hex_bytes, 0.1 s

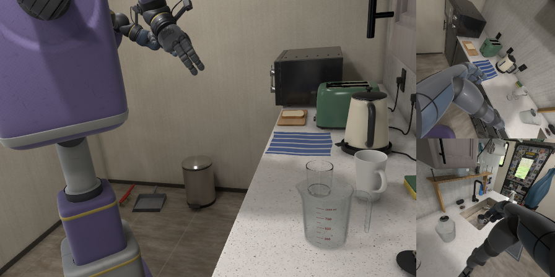R -40 118 828, 49 87 1, 1 0 -100, 83, tips 17 -11 104, 26 92 107, 7 92 107. L -167 108 1249, 53 42 -74, -61 -41 -67, 83, tips 17 11 104, 26 -92 107, 7 -92 107. Camera 1477, -4 35 93, 99 10 0

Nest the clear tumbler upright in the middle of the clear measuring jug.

81682280A83B8358E5380800800800800800800800800800800801800800800800000800800800800800800800800800
